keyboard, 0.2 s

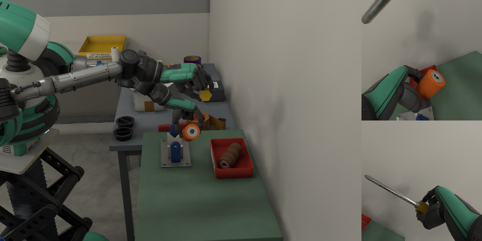R 55 443 958, 57 82 3, 82 -57 3, 9, tips 14 35 122, 14 72 124, 6 45 62, -10 43 56, -22 41 51. L 23 647 1111, 19 97 -14, -96 16 -24, 43, tips 16 -15 125, 25 -73 125, 7 -74 126, -10 -42 56, -22 -41 51. Camera 819, -1 48 88, 100 1 0

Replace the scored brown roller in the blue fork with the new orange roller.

R> a10 f39 s1 i1 j2 x9 L> a17 w43 i12 e3 j3 x15
